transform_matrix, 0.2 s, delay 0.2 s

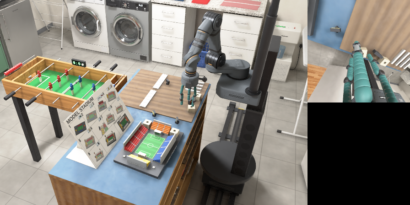R 294 294 96, 0 0 -100, 94 -35 0, 63. Base. Camera -78 1717 1173, 31 -74 -60, -92 -39 1
matrix: 0.346 0.938 0.003 0.294 0.938 -0.346 0.001 0.294 0.002 0.003 -1.000 0.096; gripper: 0.063
base: 0.000 0.000 0.000

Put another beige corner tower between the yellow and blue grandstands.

matrix: -0.152 0.988 -0.002 0.286 0.988 0.152 -0.005 0.194 -0.005 -0.003 -1.000 0.091
